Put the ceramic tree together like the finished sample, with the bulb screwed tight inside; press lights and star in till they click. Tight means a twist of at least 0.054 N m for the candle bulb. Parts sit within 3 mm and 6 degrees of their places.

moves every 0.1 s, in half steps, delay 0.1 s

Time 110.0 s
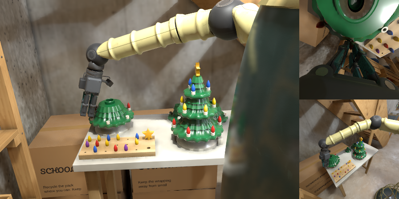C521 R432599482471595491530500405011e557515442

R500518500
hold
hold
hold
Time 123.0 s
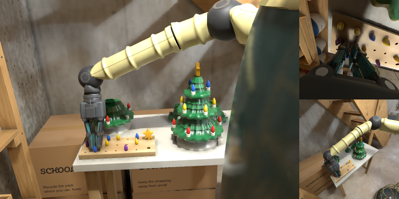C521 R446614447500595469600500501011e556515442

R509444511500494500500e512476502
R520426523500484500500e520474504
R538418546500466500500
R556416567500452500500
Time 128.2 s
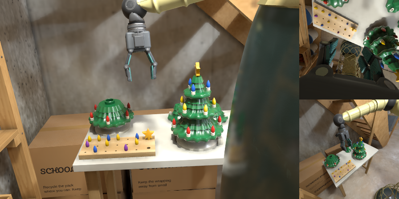C521 R492556459502596471600500506070e605480441

R607436468498596499500e656442448
R613450476500598500500e655452437
R618460486500598500500
R621470491498596499500
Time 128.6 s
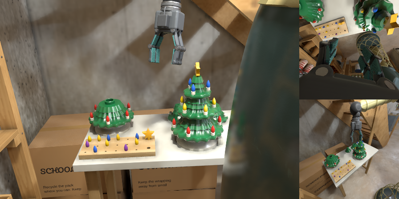C521 R514542451483596478579501439070e638468429

R621478496498596499500e634478418
R624486501499594497500e625488415
R622494506499594497500e610492416
R616500511499594497500e592492419
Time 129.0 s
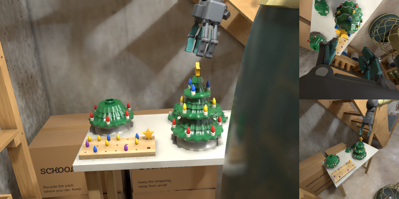C521 R540537450472596495519500402070e668463411

R608510518499596496500e570490426
R599522526499598496500e548484438
R582538537499598496500e515470454
R566554549497598495500e478454476
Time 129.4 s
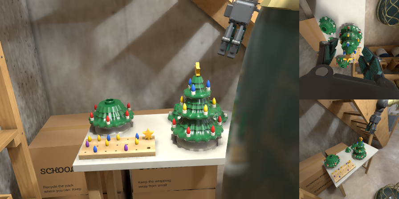C521 R564540454476596513449499414070e685462395

R538576563499592496500e437444507
R510592573499582496500e398442540
R483600577499568497500e376456565
R466602577501556498500e367476579
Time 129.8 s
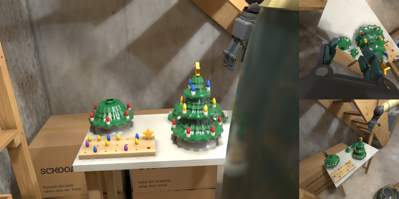C521 R573555466491597523406499465070e674452396

R457602574501548498500e366496582
R455600574501544498500e368512581
R456598572502540501500e376526577
R459594569502536501500e389536569
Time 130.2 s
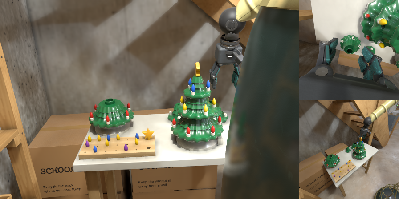C521 R566577483501597523400500504070e646451414

R469578557502530501500e412538558
R480558542502518501500e443534540
R491534527502508501500e469522524
R498518514e486514510
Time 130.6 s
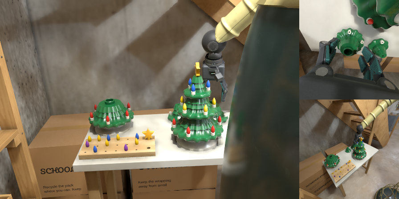C521 R559593494506597523403500525070e628459426

R500506506e494506504
R499502504e497502501
R499500502e497500501
Re500500500
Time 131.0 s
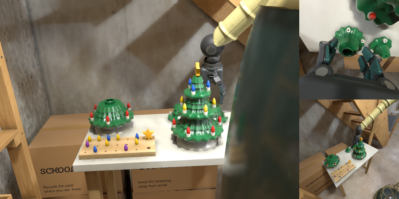C521 R559597497506597523404500526070e626460428

hold
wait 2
R498500499
Re467480491
Re442464485
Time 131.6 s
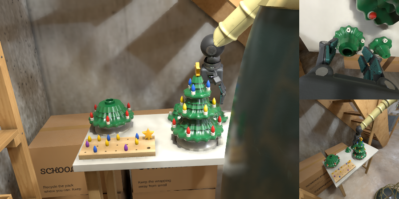C521 R559597497506597523404500526070e626460428

Re437462481
Re437466481
Re437470481
Re439474482
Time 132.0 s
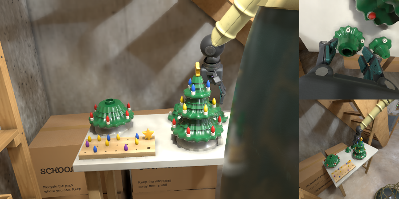C521 R559597497506597523404500526070e613453425

Re440478483
R498496499e442480483
Re446484485
hold
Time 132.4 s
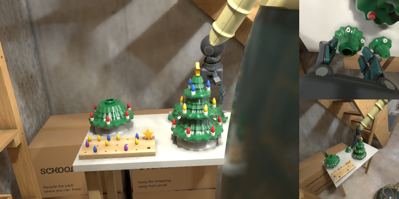C521 R559597497506597523404500526070e600448421

hold
hold
R504504512500500500488
R507512523
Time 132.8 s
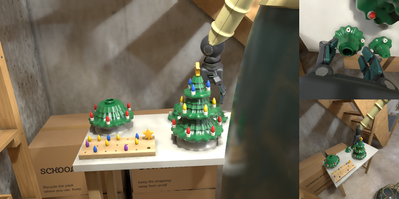C521 R559597497506597523404500526070e597447420

R507520530
R508524528
R503520516
R501512504503500499460
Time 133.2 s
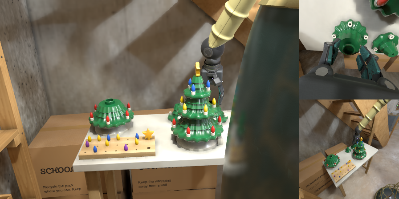C521 R560601503506597523404500526058e598452424

R498504499503500499460
R499500497500500500460
R500500500500500500490
R500498500500500500490
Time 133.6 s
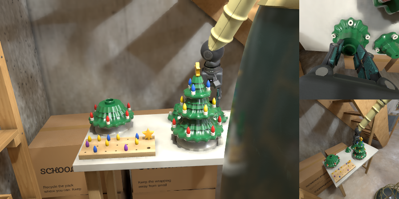C521 R560603503507597523404500527040e597453425

R499490497500500500490
R497476497
R494452494504500499500
R487432489507500498500
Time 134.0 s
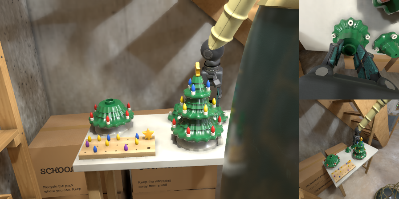C521 R560601503507597523404500527040e597452424

R469414486507498498500
R451410488505496497500e495454456
R426418495503490499500
R406434503500486500500
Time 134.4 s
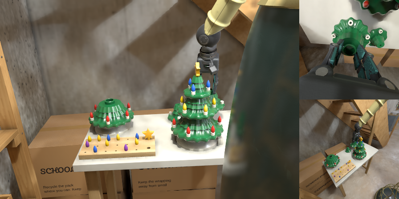C521 R554585501507596528403500525040e594442415

R391448504497486501500
R385456504497490501500
R384458500495498503500e458516507
R386460494495506503500e452516505
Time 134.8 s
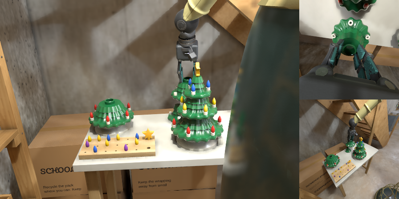C521 R532573502505596527401501516040e588441413

R387462491495514503500
R385464486492522504500
R383464479492530504500
R383468477492534504500e417524490
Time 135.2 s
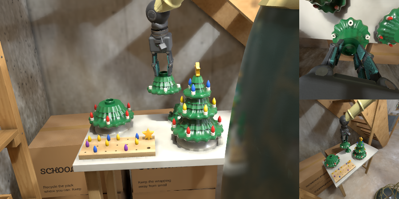C521 R510566501506597522403500523040e575445414

R385472477495530503500e421528491
R385480479497522503500
R382490480502506501500
R384500481504492499500
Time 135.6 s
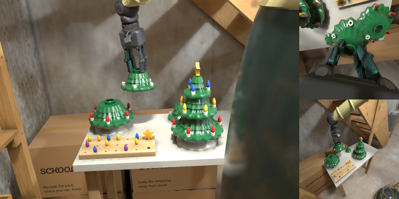C521 R482559495508599514412501547040e556451412

R393512486509478497500
R408522491511472497500e441540493
R437530494509476497500
R465530497506484500500
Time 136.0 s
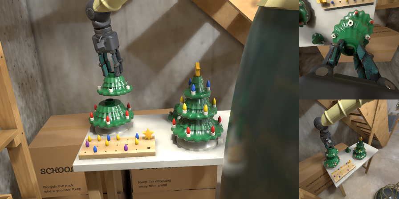C521 R458562492508598520406501535040e540460409

R485522499504492501500
R498510499
R503504499
hold
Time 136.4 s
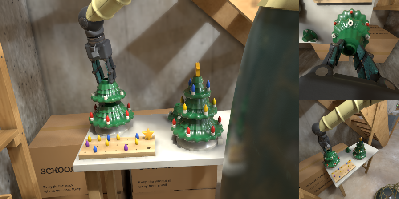C521 R453568492507597523404500528040e536464409

hold
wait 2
R500498500
hold
hold
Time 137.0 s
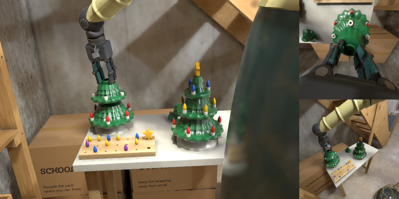C521 R453568492507597523404500528040e536464409

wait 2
R500500500
R499504502
R499508502
R499508502
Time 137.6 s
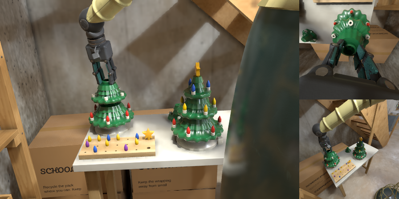C521 R453569492507597523404500528040e536465409

R500508500
R501508498
R501508498
R501508498
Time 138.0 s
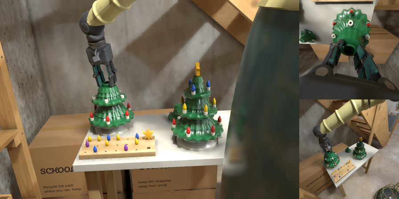C521 R453572493507597523404500528040e535466410

R500508500
R500506500
R501502498
hold
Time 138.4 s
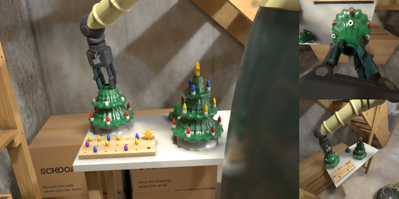C521 R453574493507597523404500528040e535467410

hold
hold
R500498500
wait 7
R500500500500500500516
hold
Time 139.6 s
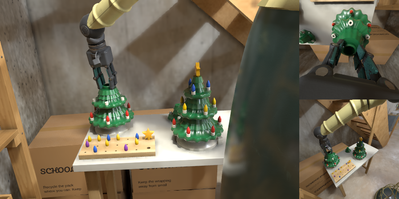C521 R453574493507597523404500528040e535467410

hold
hold
R501496498
R501484498
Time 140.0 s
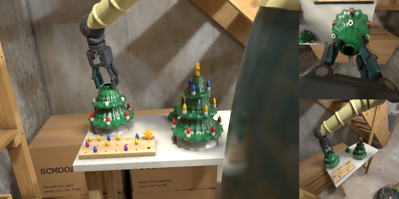C521 R453574493507597523404500528056e535467410

R501470496500496500500
R507460485500484500500
R518458472502466501463
R530468453503440499500
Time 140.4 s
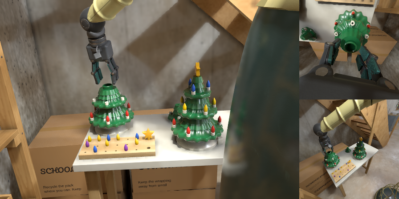C521 R454569491506597524403500523056e537463409

R540480435503420499500e599432507
R543500426502408501500e617448523
R546520424502402501500e622470538
R546550423502402501500e617502555
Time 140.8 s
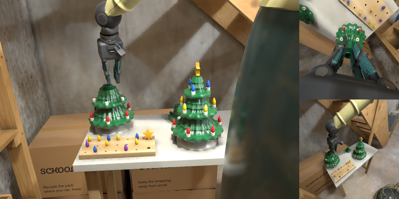C521 R463565477489596525409500459019e556449409

R544576424499406502500
R540600429499410502500
R538610437499418502500
R534614440499426502500e563588577
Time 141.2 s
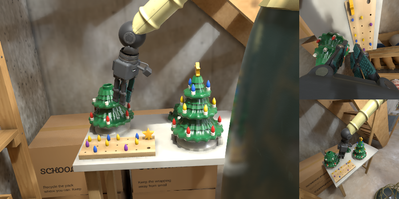C521 R472582461474595514456501410019e578453421

R532606447499434502500
R525588462497452501500
R514564475497472501500
R506536489500488500500
